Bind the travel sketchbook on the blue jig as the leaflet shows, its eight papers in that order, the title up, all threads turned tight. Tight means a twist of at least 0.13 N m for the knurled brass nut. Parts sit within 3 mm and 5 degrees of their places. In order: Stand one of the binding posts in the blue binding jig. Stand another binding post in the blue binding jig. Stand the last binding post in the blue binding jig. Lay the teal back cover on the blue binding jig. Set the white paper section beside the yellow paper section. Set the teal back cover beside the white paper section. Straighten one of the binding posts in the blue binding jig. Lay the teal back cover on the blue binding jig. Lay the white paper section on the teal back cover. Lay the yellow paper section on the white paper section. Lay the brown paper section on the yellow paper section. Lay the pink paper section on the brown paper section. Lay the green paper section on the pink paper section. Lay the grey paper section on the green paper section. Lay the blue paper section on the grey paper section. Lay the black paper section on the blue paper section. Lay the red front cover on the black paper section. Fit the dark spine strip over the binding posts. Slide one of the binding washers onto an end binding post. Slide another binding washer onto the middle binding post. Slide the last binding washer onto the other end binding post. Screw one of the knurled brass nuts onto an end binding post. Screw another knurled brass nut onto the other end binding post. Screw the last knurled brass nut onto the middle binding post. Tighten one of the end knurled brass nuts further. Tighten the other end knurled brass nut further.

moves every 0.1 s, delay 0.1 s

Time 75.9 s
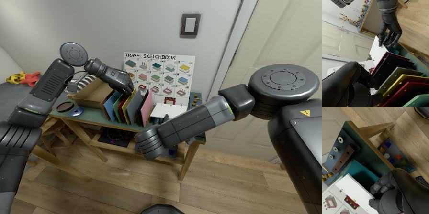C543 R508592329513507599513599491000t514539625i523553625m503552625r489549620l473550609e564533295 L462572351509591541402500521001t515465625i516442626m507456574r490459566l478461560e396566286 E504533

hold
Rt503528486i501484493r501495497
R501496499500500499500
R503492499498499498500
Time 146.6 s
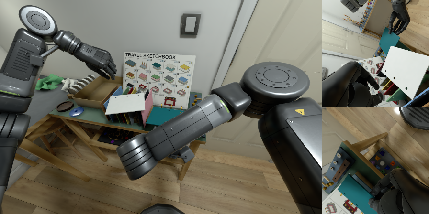C543 R507586316521514597512598484000t515539624i521553626m505551624r488548622l472550609e559531295 L447553353509591541402500521001t515465625i516442626m507456574r490459566l478461560e396555287 E504533

R508501530
R506505523
R504505512
hold
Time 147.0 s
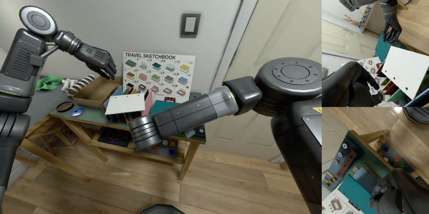C543 R509586327521515597511598482000t515539624i521553626m505551624r488548622l472550609e564530294 L447553353509591541402500521001t515465625i516442626m507456574r490459566l478461560e396555287 E504533

hold
hold
hold
hold
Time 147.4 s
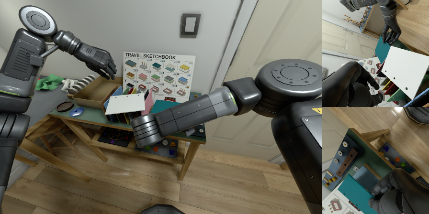C543 R510587329521515597511598483000t515539624i521553626m505551624r488548622l472550609e565531295 L447553353509591541402500521001t515465625i516442626m507456574r490459566l478461560e396555287 E504533

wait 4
R501502499500501499500
R500505499500501498500
R500508498
R500508498
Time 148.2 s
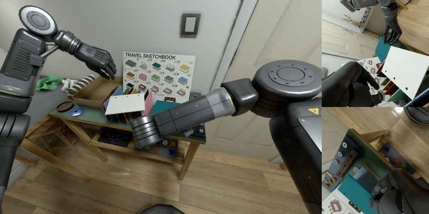C543 R510588329522515596513598482000t515539624i521553626m505551624r488548622l472550609e564531295 L447553353509591541402500521001t515465625i516442626m507456574r490459566l478461560e396555287 E504533

R501508498
R501507499
hold
R501501499
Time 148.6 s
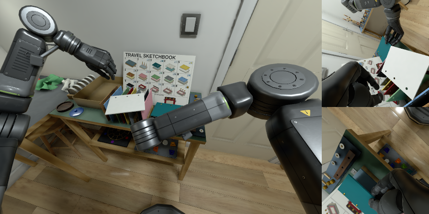C543 R510592329522515596513598482000t515539624i521553626m505551624r488548622l472550609e563533295 L447553353509591541402500521001t515465625i516442626m507456574r490459566l478461560e396555287 E504533

R501499499
hold
hold
R501506499
R501512500498500501500
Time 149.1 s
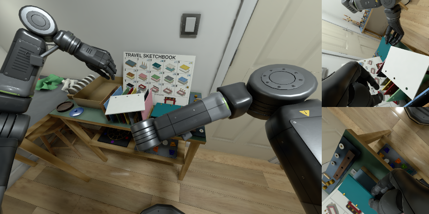C543 R510592329522515596513598482000t515539624i521553626m505551624r488548622l472550609e563533295 L447553353509591541402500521001t515465625i516442626m507456574r490459566l478461560e396555287 E504533

R501517500
R501515500497501501500t500513495i499491496r500499499
R501510499t500504499i500497499m500499500
Rt500499500i500501500m500501500r500501500l500501500
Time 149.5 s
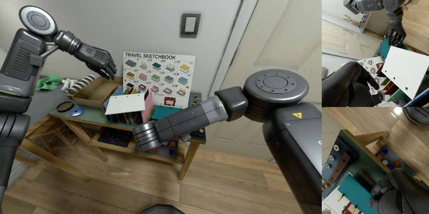C543 R510597329522517596512597480000t515539624i521553626m505551624r488548622l472550609e563537296 L447553353509591541402500521001t515465625i516442626m507456574r490459566l478461560e396555287 E504533

Rt500499500i500501500m500502500r500502500l500502500
Rt500499500i500502500m500502500r500502500l500503500
Rt500498500i500502500m500503500r500503500l500503500
Rt500495499i500506499m500506500r500506500l500505500
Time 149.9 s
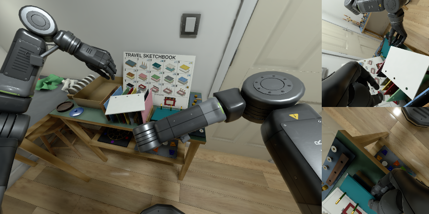C543 R510599329523518596512597479002t515537624i521555626m505553624r488550621l472552609e563538296 L447553353509591541402500521001t515465625i516442626m507456574r490459566l478461560e396555287 E504533

Rt500496500r500507500l500507500
Rt500498501m500505501r500508500l501506500
Rt500500501i500501500r500506500l500506500
R501498497l500505500
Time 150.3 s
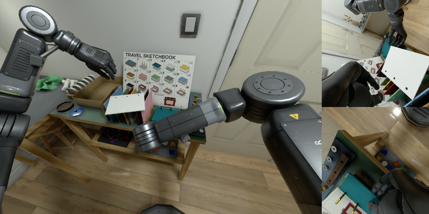C543 R510599329523518596512597479012t515533624i521561625m505559624r488557621l472558609e563538296 L447553353509591541402500521001t515465625i516442626m507456574r490459566l478461560e396555287 E504533

R499497490
R497495482
R494488475
R491481473501499500500
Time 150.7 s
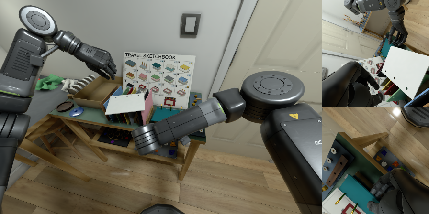C543 R509598326523518596512597479013t515533625i521561625m505560625r488561621l472563609e562537296 L447553353509591541402500521001t515465625i516442626m507456574r490459566l478461560e396555287 E504533

R479475475503495500500
R466473480504491501500e477501500
R455474487506488501500e473514502
R451477492507486501500e472514501
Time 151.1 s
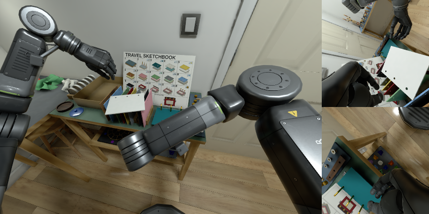C543 R501590317517515597513598482012t515533625i521561625m505560625r488561621l472563609e556534296 L447553353509591541402500521001t515465625i516442626m507456574r490459566l478461560e396555288 E504533

R451481498507486501500e471504498
R452483501507487502500e472507497
R454487506506488502500e475508497
R457490509506488501500e479506497
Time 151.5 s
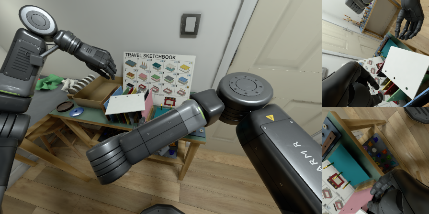C543 R482582316499507600513599493012t515533625i521561625m505560625r488561621l472563609e545538295 L447553353509591541402500521001t515465625i516442626m507456574r490459566l478461560e396555288 E504533

R464492510505490501500e482507497
R472494507504492501500e488513499
R484496503e493511500
R494498501501497500500e497506500
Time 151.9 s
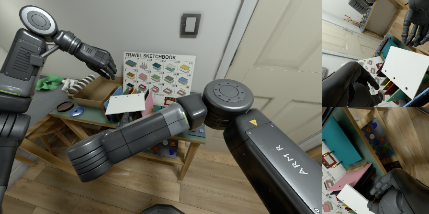C543 R467579319487501599512599501012t515533625i521561625m505560625r488561621l472563609e538542294 L447553354509591541402500521001t515465625i516442626m507456574r490459566l478461560e397555288 E504533

hold
hold
hold
R500500507501500500500
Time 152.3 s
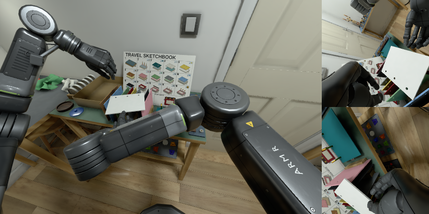C543 R465578320484500599512599502012t515533625i521561625m505560625r488561621l472563609e538543295 L447552353509591541402500521001t515465625i516442626m507456574r490459566l478461560e397555288 E504533

R499500515e502507501
R499499520501499500500e504514502
R499499516e503513502
R500499510e501507501
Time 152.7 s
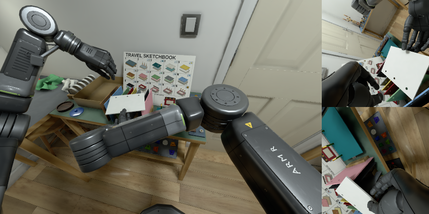C543 R464579325484500599512599502012t515533625i521561625m505560625r488561621l472563609e539546295 L447553354509591541402500521001t515465625i516442626m507456574r490459566l478461560e397555288 E504533

hold
hold
Rt500504500i500497500m499497500r500498500l500497500
Rt500506500i500495500m499495500r500496500l500495500
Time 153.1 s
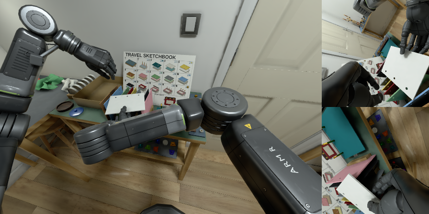C543 R464579327483499599512599503012t515533625i521561625m505560625r488561621l472563609e539547295 L447552353509591541402500521001t515465625i516442626m507456574r490459566l478461560e396555287 E504533

Ri500495500m500495500l500495500
Rt500505500i500495500m500495500r500496500l500494500
Rt500505500i500494500m500495500r500496500l500494500
Rt500504499i500497499m500499500r500494500l500494500
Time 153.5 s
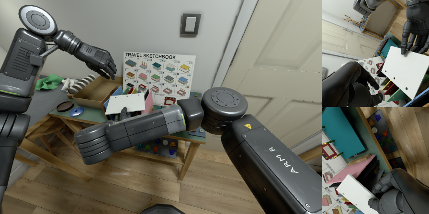C543 R464579327483499599512599503002t515539625i521556626m504555625r488557621l472558609e539547295 L447553353509591541402500521001t515465625i516442626m507456574r490459566l478461560e396555287 E504533

R501497499t501511495i500494497m500498498r500494500
R501492499t502519492i499491496m501497498
R501485499t502520491i499489495m501495497r500497499
R503477498500501500500
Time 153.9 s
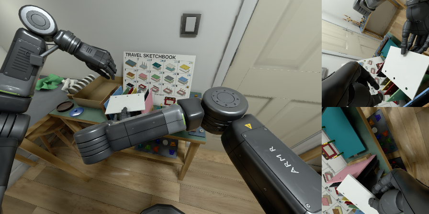C543 R464578327483499599512599503000t516541624i521555626m504554625r488552622l472552609e539547295 L447553353509591541402500521001t515465625i516442626m507456574r490459566l478461560e396555287 E504533

R508472495500502500500i499488495r500497499
R522476489499505499500e510475499
R538484482498508499500e517467498
R550490477497510499500e523465497
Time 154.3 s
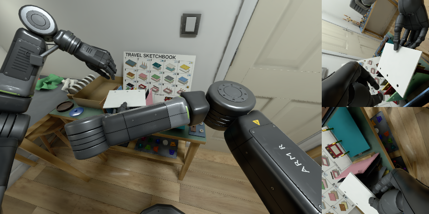C543 R467570326486500599512599502000t516542624i520556625m505553625r487550621l472552609e541541295 L447553353509591541402500521001t515465625i516442626m507456574r490459566l478461560e397555287 E504533

R554493475497511499500e527466496 L503499498
R555495475496512499500e527467494 L513505496
R554497475496512499500t500518492r501498499e525469492 L525511494
R551507477496513499500e521469490 L534518493
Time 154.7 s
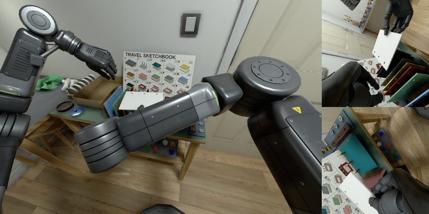C543 R487567317499504600514599496000t516542624i520556625m505553625r487550621l472552609e551527294 L448553353509591541402500521001t515465625i516442626m507456574r490459566l478461560e396555288 E504533

R546519481496513499500e515481493 L536522493
R532536489496512500500e503502501 L528529494
R517546498497509500500e496528510 L517530496
R506544502498506500500e495541514 L507527498
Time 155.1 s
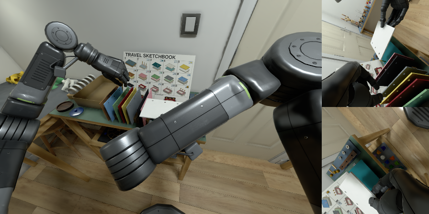C543 R504573310514509599514598489000t516541624i520556625m505553625r488550621l472552609e557520292 L460562351508591541402500521001t515465625i516442626m507456574r490459566l478461560e398561289 E504533

R502536501498504500500e498543513 L503524498
R501519500e499528507 L502513498
R501507499 L502503498
hold
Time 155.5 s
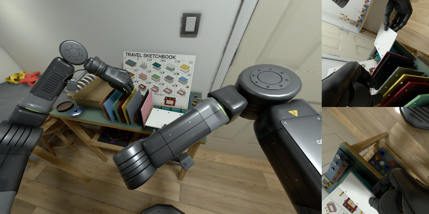C543 R506588311520512597513598485000t516541624i520556625m505553625r488550621l472552609e556534295 L462571350509591541402500521001t515465625i516442626m507456574r490459566l478461560e397566286 E504533

hold
hold
R504493513499501498500e503484496
R508487526497501496500e510476494
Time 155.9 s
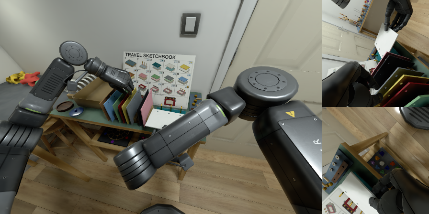C543 R505588311520512597513598485000t516541624i520556625m505553625r488550621l472552609e556535296 L462571350509591541402500521001t515465625i516442626m507456574r490459566l478461560e397566286 E504533

R510486536497500496500e514479494
R510493535
R508500531499500499500t499517493i500487495m500497499
R507505523500500499500
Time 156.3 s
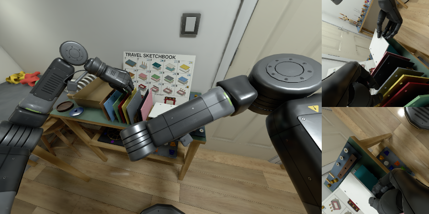C543 R508585323521514597517597482000t516542624i520556625m505553625r488550621l472552609e561528294 L462571350509591541402500521001t515465625i516442626m507456574r490459566l478461560e397566286 E504533

R503505512
hold
hold
hold
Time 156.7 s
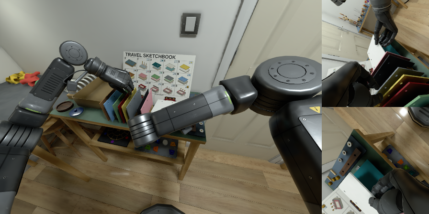C543 R510586329522514597518597482000t516541624i521556625m505554625r488550621l472552609e562529294 L462571350509591541402500521001t515465625i516442626m507456574r490459566l478461560e397566286 E504533

hold
hold
hold
hold
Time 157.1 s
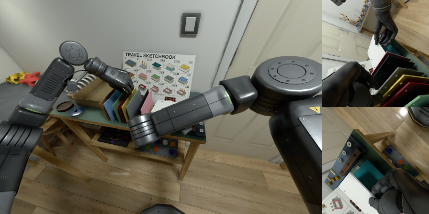C543 R510586329521514597518597482000t516541624i521556625m505554625r488550621l472552609e562529294 L462571350509591541402500521001t515465625i516442626m507456574r490459566l478461560e397566286 E504533

hold
hold
R501501498502499502500
R500504496503498503500
R500507496502498502500
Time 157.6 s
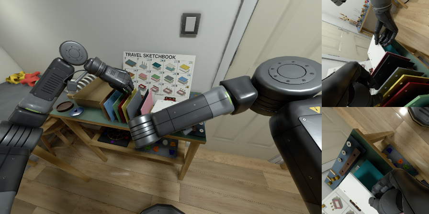C543 R510587329521513597517597483000t516541624i521556625m505554625r488550621l472552609e563529294 L462571350509591541402500521001t515465625i516442626m507456574r490459566l478461560e397566286 E504533

R500508498
R501508499
R501508499
R501505499
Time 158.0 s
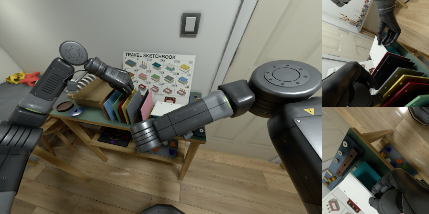C543 R509590328519512597516597484000t516541624i521556625m505554625r488550621l472552609e563531295 L462571350509591541402500521001t515465625i516442626m507456574r490459566l478461560e397566286 E504533

hold
hold
hold
R501505499499500500500 L500508500
R501511499498500501500t498517493r500497498 L500518501
